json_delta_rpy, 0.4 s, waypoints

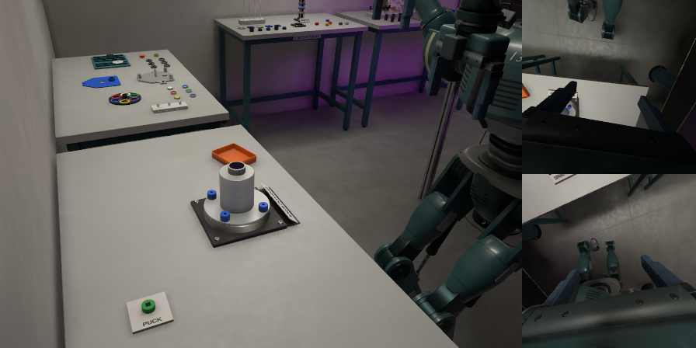R 307 -170 415, 0 0 -100, 0 -100 0, 110. L 379 172 339, 0 0 -100, 0 100 0, 110. Base. Camera 930 732 593, -27 -81 -51, -95 31 2

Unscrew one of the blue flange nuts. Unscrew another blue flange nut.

{"right": {"position": {"x": 1.4, "y": -0.7, "z": -0.4}, "rotation": {"roll": 0.0, "pitch": 0.2, "yaw": 0.0}}, "left": {"position": {"x": 1.3, "y": -0.6, "z": -0.3}, "rotation": {"roll": 0.0, "pitch": 0.1, "yaw": 0.0}}, "base": {"forward": 95.9, "left": -24.6, "turn_left": 1.7}}
